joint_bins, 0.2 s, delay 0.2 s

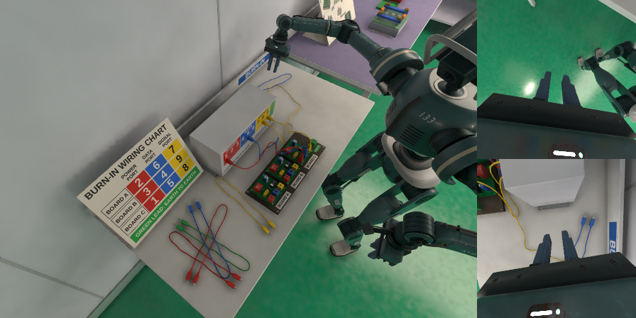R joints 51 84 -41 79 102 -87 -54, 436 -535 207, 24 28 -93, 74 -67 -1, 22. L joints -26 104 30 115 103 -83 -8, 382 375 229, 7 -5 -100, -64 -77 -1, 22. Torso joints 417. Base. Camera 833 524 1055, -12 -55 -82, -98 21 1

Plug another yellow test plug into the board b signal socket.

131 103 125 76 118 117 70 51 128 127 128 128 128 128 128 52 128 128 128 128
